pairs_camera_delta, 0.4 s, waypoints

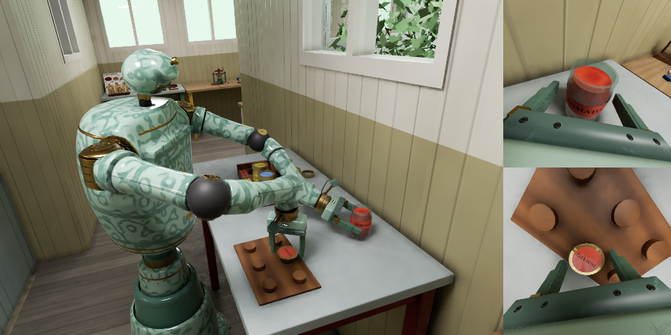R 109 252 977, 6 92 40, -96 -6 29, 78. L 366 183 1077, 86 44 -27, -45 38 -81, 100. Base. Camera 662, -6 -92 -40

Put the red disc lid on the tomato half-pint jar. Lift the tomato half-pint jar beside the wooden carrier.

R: position x=+0 y=+2 z=+0 rotation rx=+0.0 ry=+0.0 rz=-0.1 | L: position x=+0 y=+3 z=+2 rotation rx=+0.0 ry=+0.0 rz=+0.0 | base forward=+0 left=+0 turn_left=+0.0
